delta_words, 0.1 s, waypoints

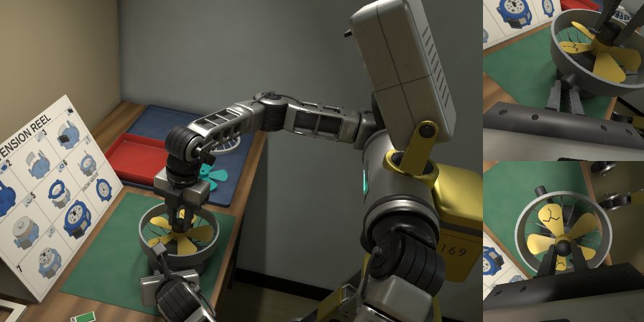R -54 676 735, 0 100 0, 92 0 -38, 27. L -78 753 647, -25 57 78, 95 0 31, 12. Base. Camera 1670, 7 56 83, 99 -12 0

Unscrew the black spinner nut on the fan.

R left 1 away 1 tipaway 0 close 27 L down 2 tipnear 1 close 12 B500500500
